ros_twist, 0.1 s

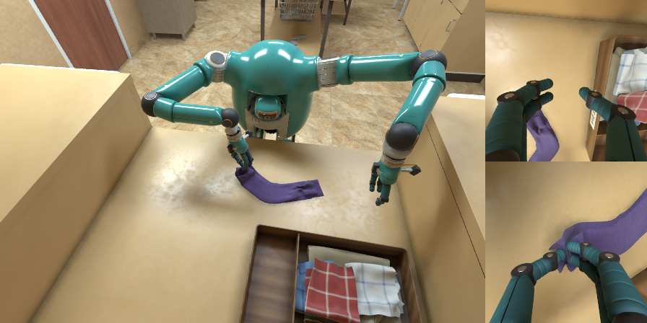R 367 -58 58, 11 20 -97, 47 85 23, 0, tips 0 -8 143, 12 9 145, -12 9 145. L 491 419 162, 13 7 -99, 99 -1 13, 39, tips 0 29 146, 12 -28 147, -12 -28 147. Base. Camera 1010 120 878, -62 -17 -77, -22 98 -5

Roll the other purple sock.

right_twist: {linear: {x: 0.031, y: 0.038, z: 0.014}, angular: {x: -0.41, y: 0.21, z: -0.10}}
right_gripper: {position: 0.000}
right_thumb: {thumb_x: 0.000, thumb_y: 0.000, thumb_z: 0.000}
right_index: {index_x: 0.000, index_y: 0.000, index_z: 0.000}
right_middle: {middle_x: 0.000, middle_y: 0.000, middle_z: 0.000}
left_twist: {linear: {x: 0.000, y: 0.000, z: 0.000}, angular: {x: 0.00, y: 0.00, z: 0.00}}
left_gripper: {position: 0.040}
left_thumb: {thumb_x: 0.000, thumb_y: 0.000, thumb_z: 0.000}
left_index: {index_x: 0.000, index_y: 0.000, index_z: 0.000}
left_middle: {middle_x: 0.000, middle_y: 0.000, middle_z: 0.000}
cmd_vel: {linear: {x: 0.000, y: 0.000}, angular: {z: 0.00}}
